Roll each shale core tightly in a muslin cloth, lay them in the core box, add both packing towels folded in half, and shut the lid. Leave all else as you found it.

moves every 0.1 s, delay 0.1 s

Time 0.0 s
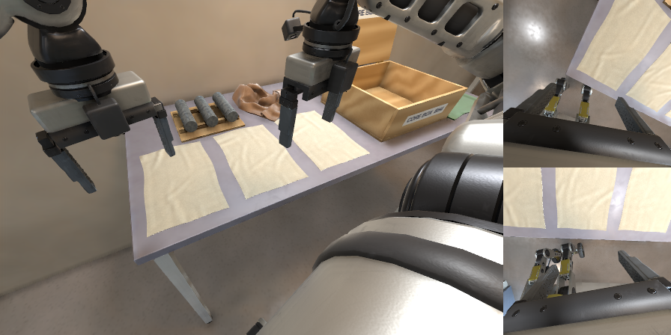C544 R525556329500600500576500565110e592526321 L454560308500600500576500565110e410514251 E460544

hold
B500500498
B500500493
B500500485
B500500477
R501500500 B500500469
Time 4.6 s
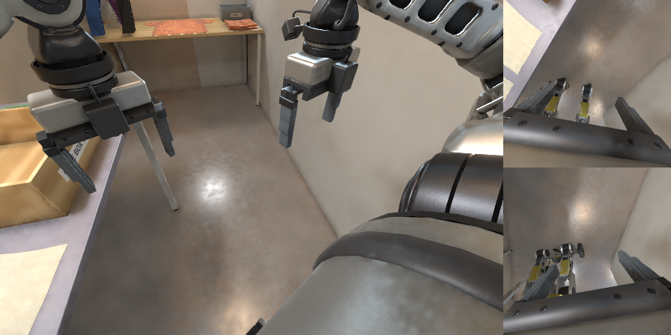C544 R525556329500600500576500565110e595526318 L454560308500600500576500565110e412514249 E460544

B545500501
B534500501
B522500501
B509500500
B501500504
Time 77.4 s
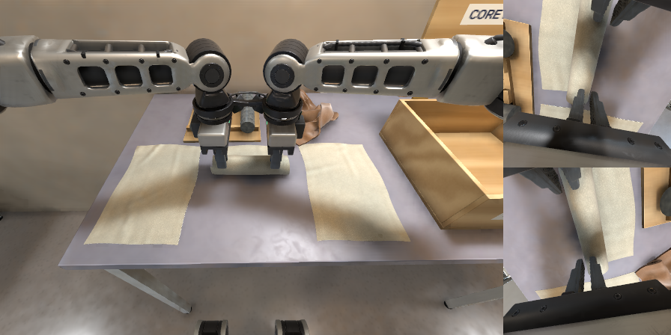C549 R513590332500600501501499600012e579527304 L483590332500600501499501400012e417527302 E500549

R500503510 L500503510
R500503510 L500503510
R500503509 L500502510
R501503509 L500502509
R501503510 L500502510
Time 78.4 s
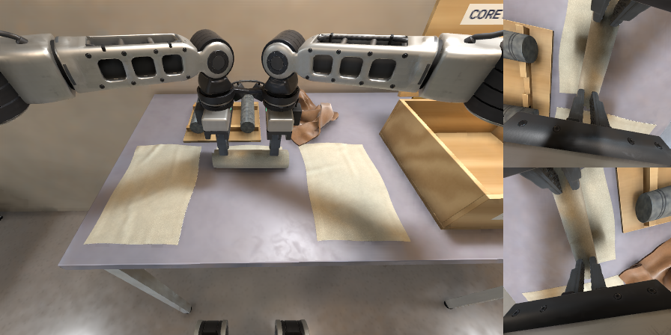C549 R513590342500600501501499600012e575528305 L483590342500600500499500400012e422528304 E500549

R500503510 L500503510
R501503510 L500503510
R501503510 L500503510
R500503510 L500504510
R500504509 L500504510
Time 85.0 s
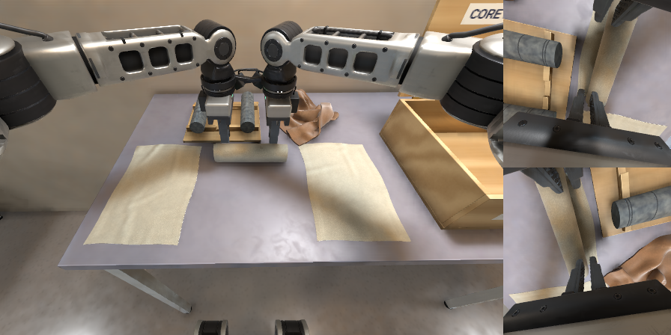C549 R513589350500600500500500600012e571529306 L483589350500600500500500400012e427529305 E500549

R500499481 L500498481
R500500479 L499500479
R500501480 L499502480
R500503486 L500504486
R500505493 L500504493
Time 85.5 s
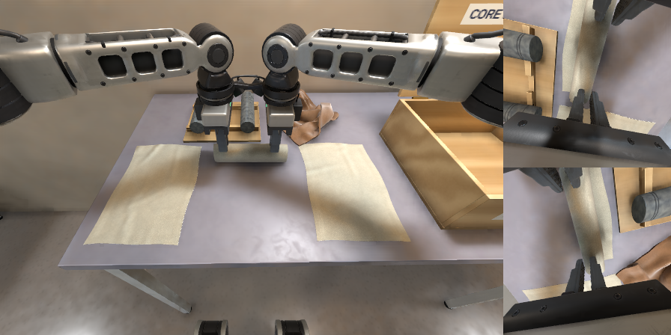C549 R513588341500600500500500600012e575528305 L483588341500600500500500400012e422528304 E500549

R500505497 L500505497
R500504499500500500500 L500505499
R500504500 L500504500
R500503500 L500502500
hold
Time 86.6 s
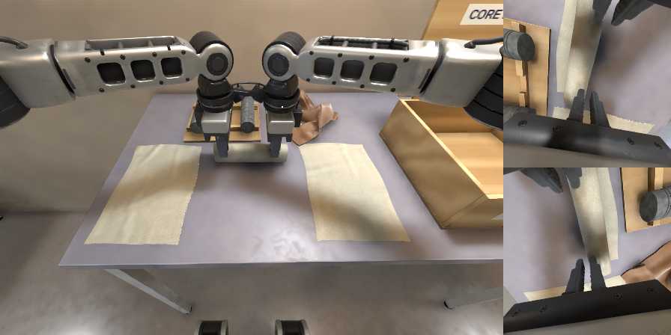C549 R513590340500600500500500600012e576530305 L483590340500600500500500400012e421529304 E500549

R500501509 L500502508
R500502509 L500502509
R500502510 L500502510
R500502510 L500503510
R500502510 L500503510
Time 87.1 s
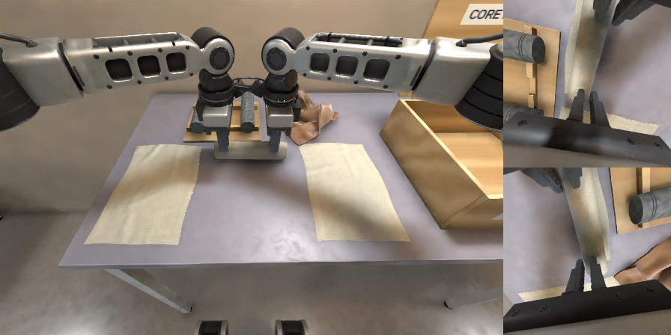C549 R513590345500600500500500600012e574530305 L483590345500600500500500400012e423530304 E500549

R500502509 L500503509
R500503510 L500503510
R500503510 L500503510
R500503510 L500503510
R500502509 L500503509
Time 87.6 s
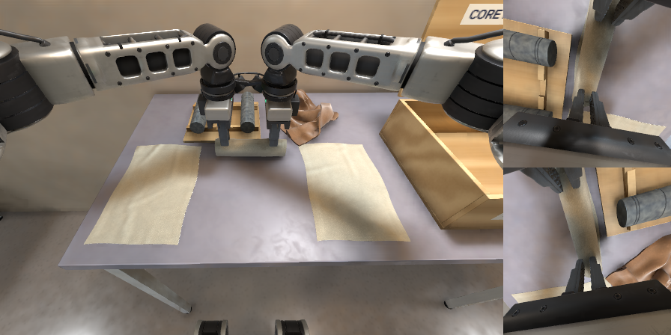C549 R513590350500600500500500600012e570530306 L483590351500600500500500400012e427530305 E500549

R500502510 L500503509
R500502510 L501503510
R500503510 L501503510
R500503510 L500503510
R500503509 L500503509
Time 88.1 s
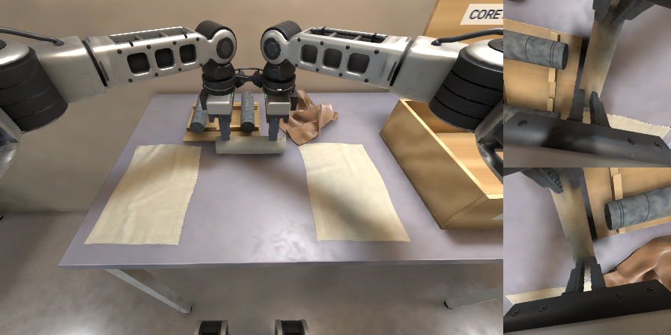C549 R513590355500600500500500600012e567531307 L483590355500600500500500400012e430531306 E500549

R500503508 L500503508
R500503506 L500504506
R500503504 L500503504
L500503502
hold
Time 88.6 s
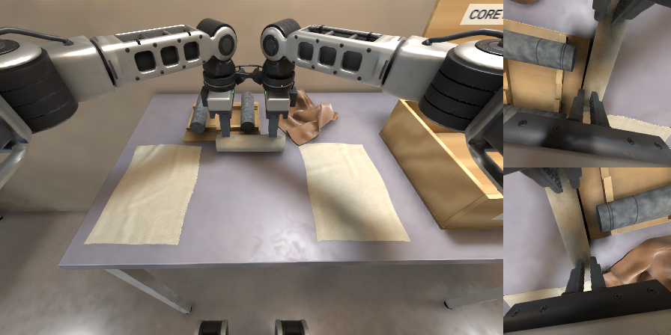C549 R513590358500600500500500600012e564531307 L483590358500600500500500400012e433531307 E500549

hold
R500502500 L500502501
R500501500 L500501501
R500498501 L500499500
R500496501 L500496500
R500493500 L500493500
R500492499 L500492500
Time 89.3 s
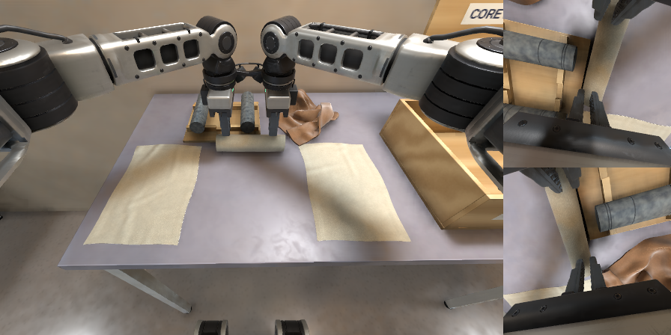C549 R513589358500600500500500600012e564531307 L483589358500600500500500400012e433531306 E500549

R500493500 L500493500
R500494500 L500494500
R499495500 L500495500
R500497500 L500496500
R500499501
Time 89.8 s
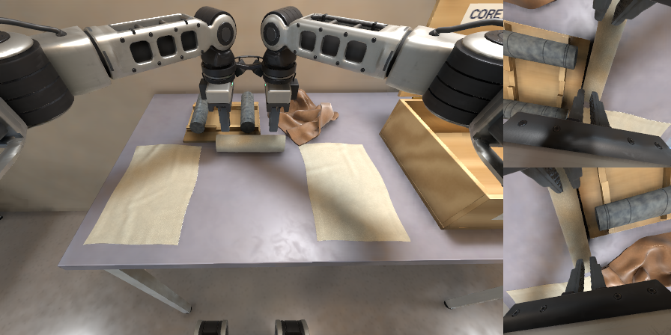C549 R513585358500600500500500600012e565529307 L483586358500600500500500400012e433529306 E500549

hold
R500500500
hold
R500500499500500500503
R500499497 L499499501500498500500
R500498494500501500503 L497497502501495500504
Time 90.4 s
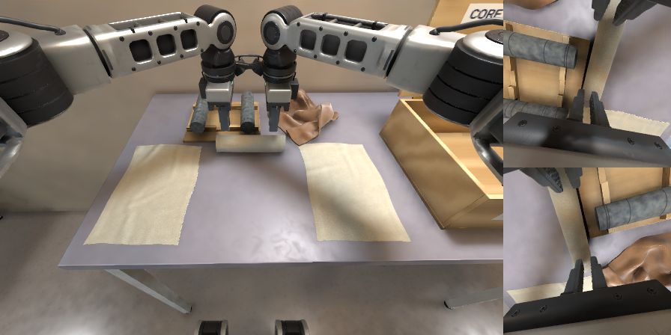C549 R513585358500600500500500600015e565529307 L483585358500600500500500400012e433529306 E500549

R500497491 L495495503502492500500
R500497488500501500505 L493494503502490500504
R500496484500502500500 L491493504503487499500
R500496482500503500505 L490492505503485499503
R500496480 L490492505503485499500
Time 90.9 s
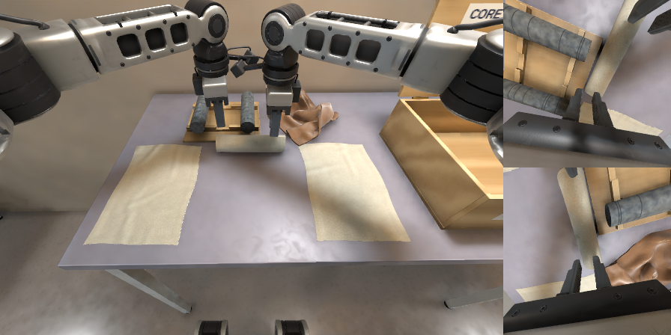C549 R513583350500600500503500600027e571528306 L479582360501600504522504402023e429527306 E500549

R500497480500502500505e512496497 L490493506503485500504
R499498480500502500500e511496497 L491494506503485500500
R499498480499502500500e510497497 L491496506503485499503
R499499480499503500500e509497497 L491497506504485498500
R498500479500503500500 L491498506504485498503e491497497
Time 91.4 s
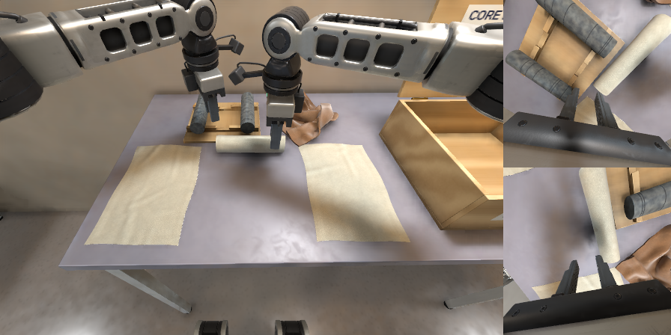C549 R513582340500600500507500600032e575527305 L474579363500600510546508411030e426526305 E500549

R496500477500503500500 L492499506504486497500
R495500476499504500500 L492499507504486496503
R493501476499504500500 L492499507505486496500
R492501475500504500500 L491499507505486496503
R491501474500504500500 L492499506505486496500
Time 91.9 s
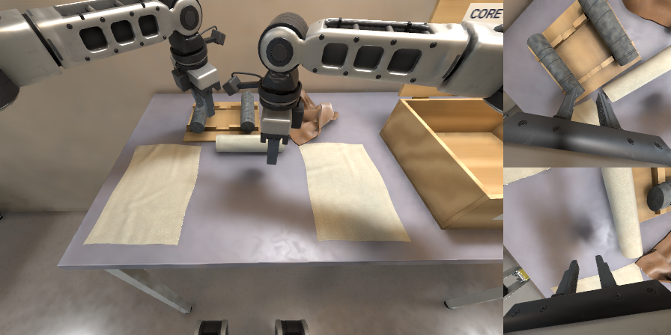C549 R510582326500600501515499599032e579526304 L469578367503598519570512430039e420525303 E500549

R490501474499503500500 L491499506504486496503
R488501475499503500500 L492499507504486496500
R488502475500504500500 L492500508505485497503
R488502474500504500500 L492500507505486497500
R488502475500504500500 L492499508505486496504
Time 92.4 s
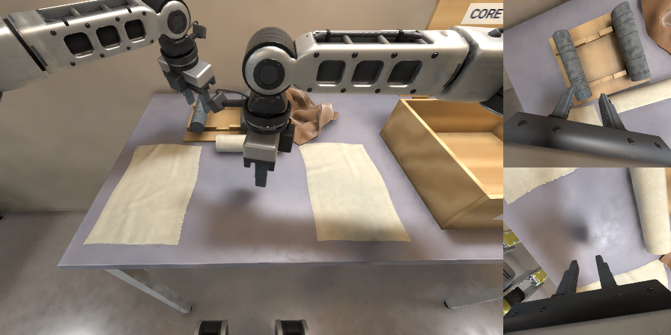C549 R504583312500600501522499598032e576526305 L465578371503596529587512452045e415526301 E500549

R487501476500504500500e490497503 L493499508504486496500e496498498
R488501477499504500500e489497503 L495500509504486496503e499496499
R489501478499503500500e489498502 L496499509505485496500e498499500
R490502480500503500500 L496499509505485496500
R490502481500503500500 L497500510505486496500
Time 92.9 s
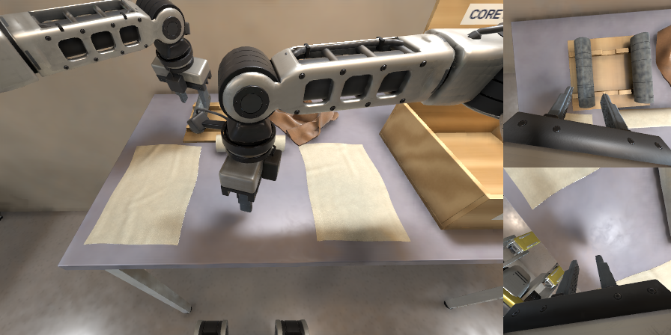C549 R498584300500600500528500596032e569526306 L462578375501593537597507479052e414526301 E500549

R491502483500503500500 L498503511505487496503
R493501486500502501500 L500510511505489496500
R495501490 L500518511505490496500
R496501493 L500519509504492497500
R497501495 L500514507503495498500
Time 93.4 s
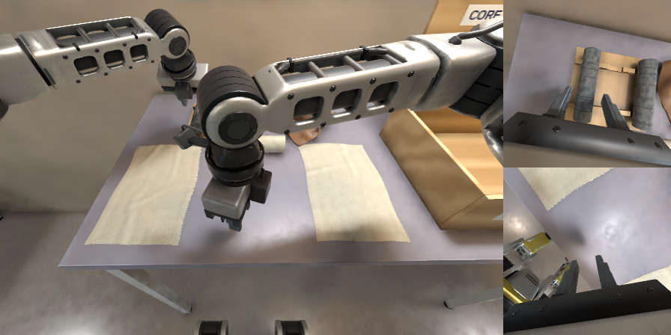C549 R494585293500600501531500595032e565526307 L462584381499589545600501500055e415531301 E500549

L500507503502498499500
hold
R500500500 L499500500
hold
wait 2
L500503502
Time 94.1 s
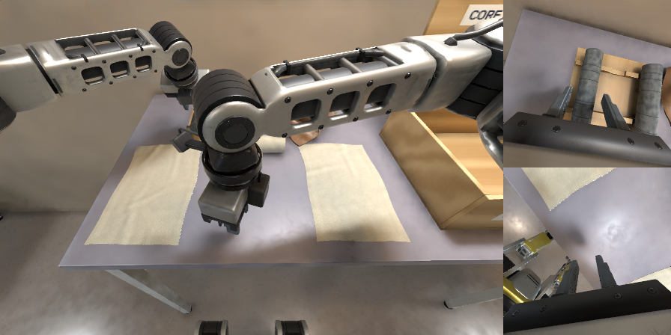C549 R494585293499600500531500595032e565526307 L461586382499589546600500501055e415532301 E500549

L500507504
L500512506
L500514507
L500514507
L500513507
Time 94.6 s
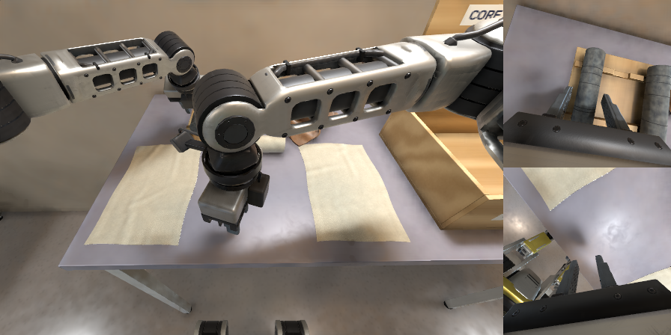C549 R494585293500600500531500595032e565526307 L461592385499589546600500501055e418535302 E500549

L500512507
L500509505
L500505503
hold
hold
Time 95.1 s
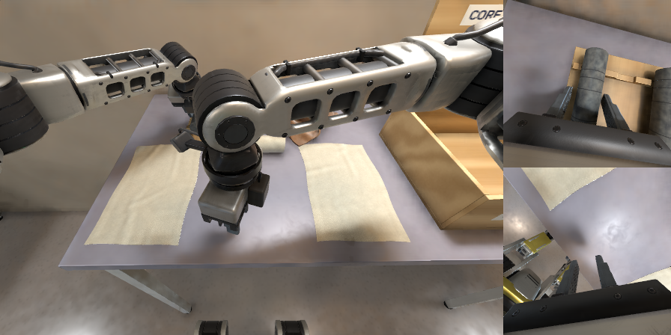C549 R494585293500600500531500595032e565526307 L461596387499589546600500501055e421537303 E500549

hold
L500500499500500500488
hold
hold
hold
L500500500500500500487
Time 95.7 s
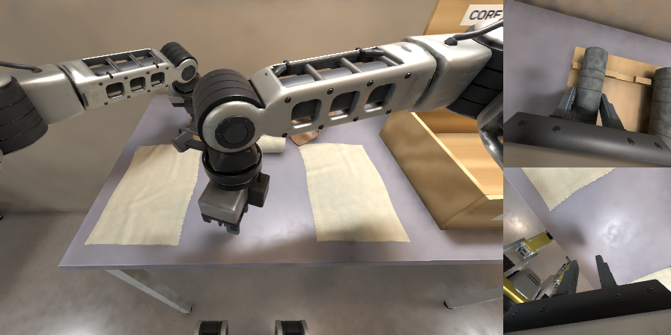C549 R494585293499600500531500595032e565526307 L461596387499589546600500501043e421537303 E500549

hold
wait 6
L500496500
L500491500e498492499
L500484500
L500478498
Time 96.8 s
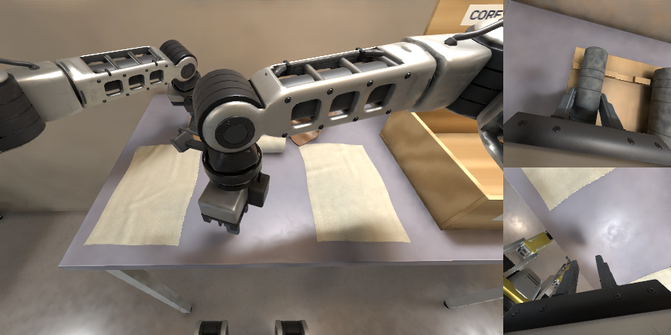C549 R494585293500600500531500595032e565526307 L461593387499589546600500501041e420536303 E500549

L500472492501504499500
L500470487501509499500
L499475481500512500500
L500484478500514500500
L501492479500515500500
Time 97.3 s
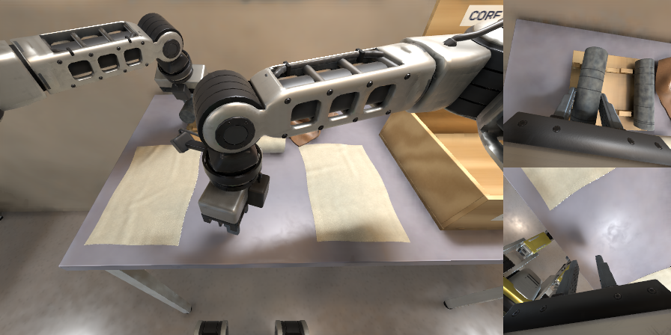C549 R494585293499600500531500595032e565526307 L461581379507588546599500485041e410531299 E500549

L501496481500515500500
Re501500500 L502498483500515500500e485498491
L502499484500515500500e487498492
L502499485500515500500e488500492
L501499485500515500500
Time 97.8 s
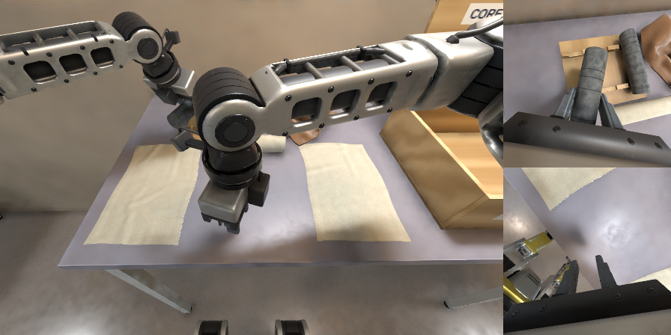C549 R494585293499600500531500595032e565526307 L462580371519589543592500460041e403530295 E500549

L501499485500515500500
L502498486500515500500
L502498486500515500500
L501499486500515500500
L501499486500515500500
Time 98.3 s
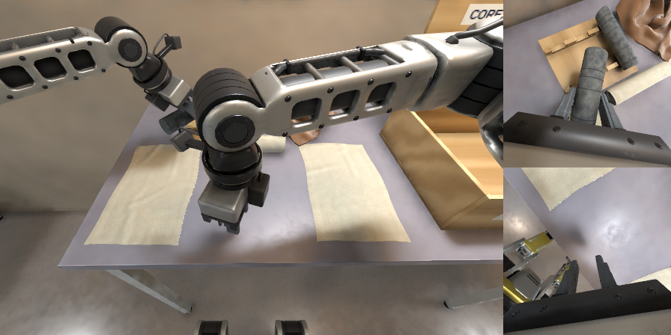C549 R494585293499600500531500595032e565526307 L463581363530589535577500436041e398531291 E500549

L501499486500514500500
L502499485500514500500
L501499485500515500500
L501498485500515499500
L501499484500515499500
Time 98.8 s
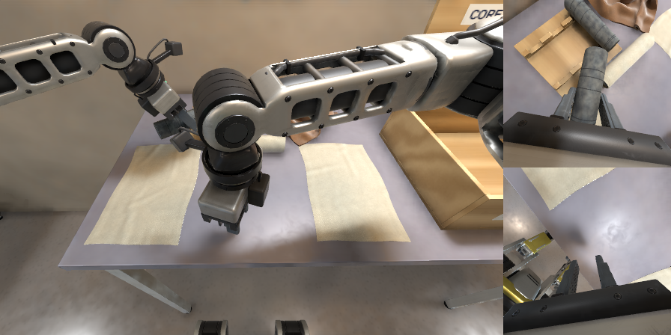C549 R494585293499600500531500595032e565526307 L464581355539588525553500415041e394533287 E500549

L501500484500515500500e495500495
L502499484500515500500e496500496
L503500483500515500500e497501497
L504503482500515500500e497503497
L505503482500514500500e498502498
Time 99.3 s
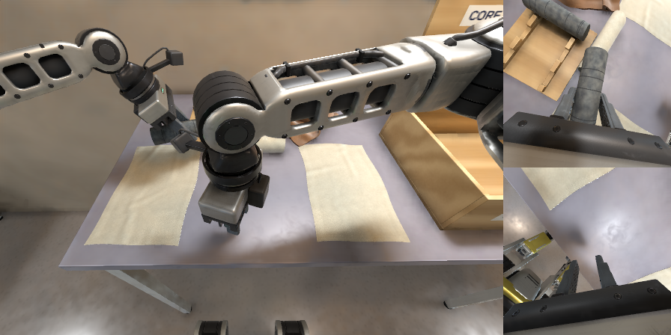C549 R494585293499600500531500595032e565526307 L465582346545588513527500404041e392535285 E500549

L506504482500514500500e499502499
L508505482500515500500e501502501
L508506482500515500500
L509507482500515500500
L510507481500515500500
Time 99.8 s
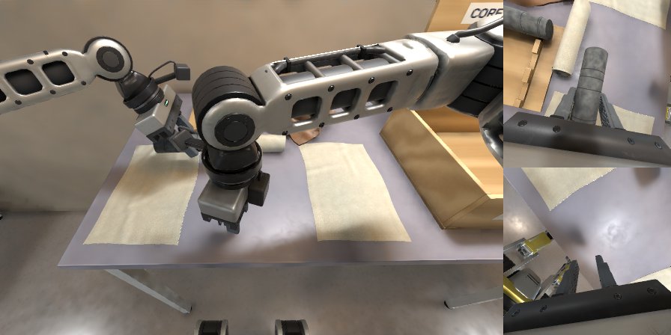C549 R494584293500600500531500595032e565525307 L468585337546589501503500400041e392535285 E500549

L510508481500515500500
L510508482500514500500
L509507483500513500500
L508506485500512500500
L506505489499509499500
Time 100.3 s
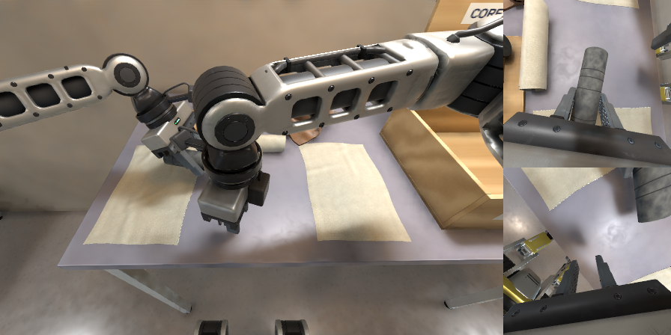C549 R494584293500600500531500595032e565525307 L474590327545589488474500403041e394539287 E500549

L504503492499506499500
L502500496
hold
hold
B500500501
B501500510
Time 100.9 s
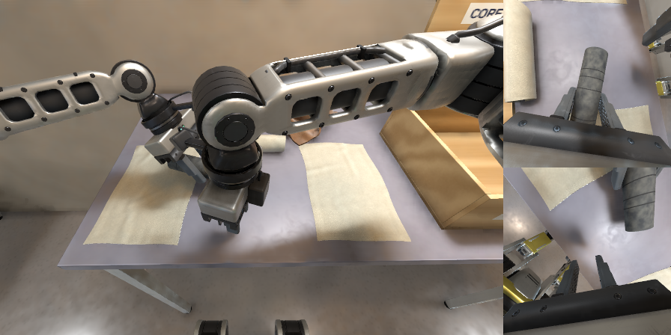C549 R494584293500600500531500595032e565526307 L475591325545588485469499405041e395540287 E500549

B504500526
R499500500 B506500543
L498499500 B508500556
B509501563
B509501563
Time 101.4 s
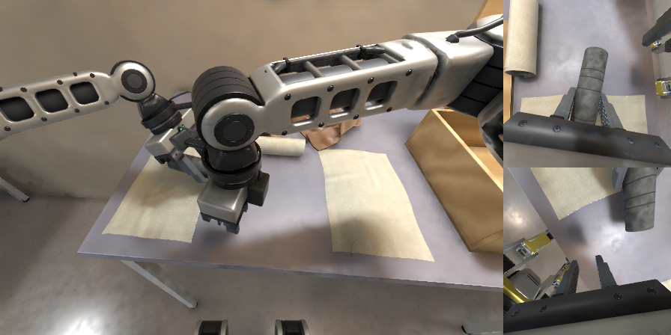C549 R494584293499600500531500595032e562526309 L475591325545588485469500405041e393540285 E500549

B508501558
L500498500 B506500547
B504500531
L501498500 B502500513
L502498500
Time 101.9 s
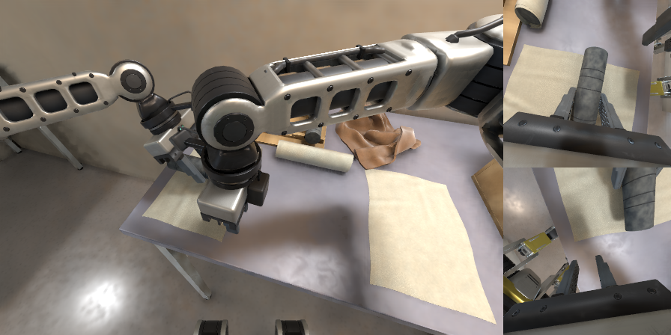C549 R494584293500600500531500595032e565526307 L475591325545588485469500405041e395540287 E500549

hold
hold
hold
L500501500
L500503500
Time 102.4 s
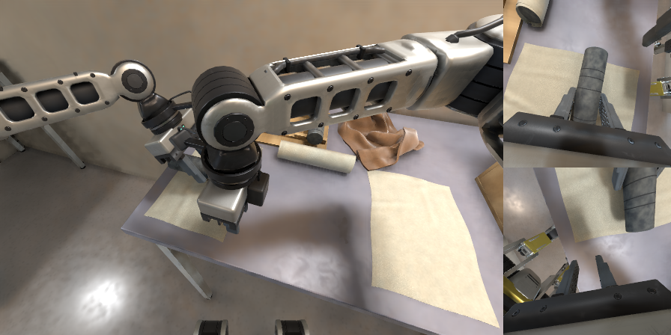C549 R494584293500600500531500595032e565526307 L476591325545588485469500405041e395540288 E500549

L500505499
L500506499
L500507499
L500507500
L501505500
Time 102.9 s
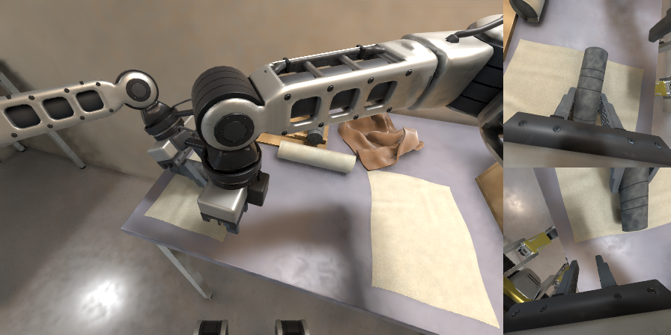C549 R494584293500600500531500595032e565526307 L476595324545588485469500405041e395541287 E500549

L501503500
L500501500
hold
hold
L500499500
L500500500
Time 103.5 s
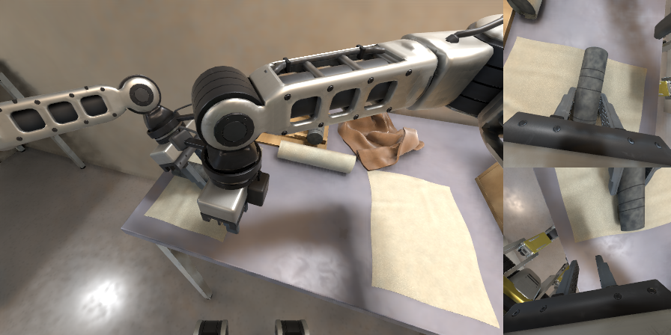C549 R494584293500600500531500595032e565526307 L476597324545588485469500405041e395542288 E500549

L500502499
L501502499
L501502500
L501502500
L500501500
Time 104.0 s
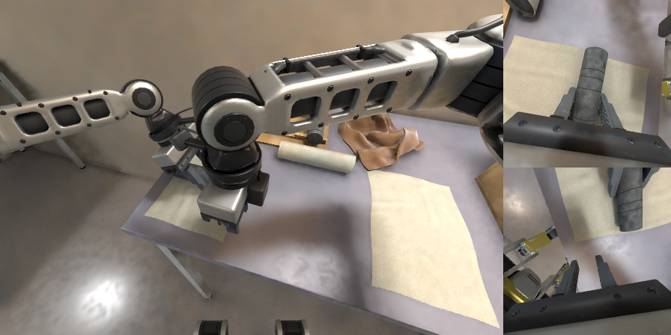C549 R494584293500600500531500595032e565526307 L476599324545588485469499405041e396543288 E500549

L500500500
L500500500
hold
hold
L500499500500500500500
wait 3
L500500500500500500510
hold
L500500500500500500505
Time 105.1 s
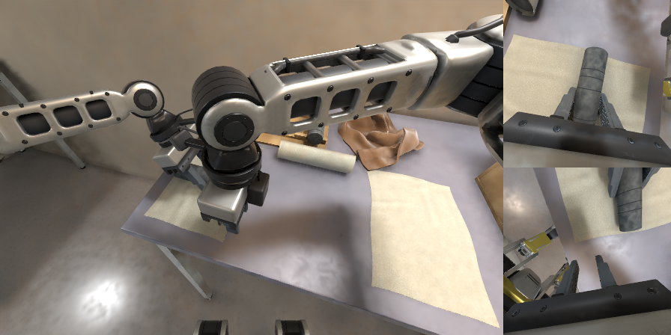C549 R494584293500600500531500595032e565526307 L476599325544589485469500405051e396543288 E500549

hold
hold
hold
hold
hold
L499495500
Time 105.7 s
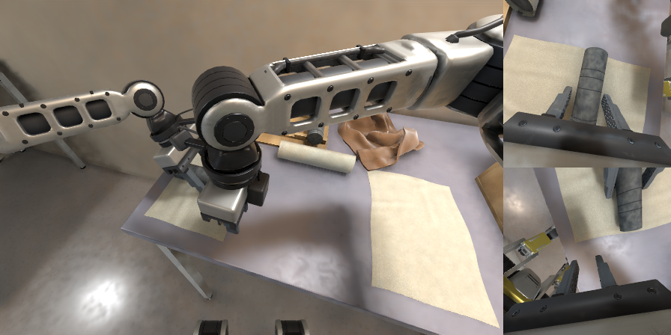C549 R494584293500600500531500595032e565526307 L476599325544589485469500405056e396543288 E500549

L498488500
L497480500
L496476501
L494478501500501501500
R499500500 L492482500501501503495
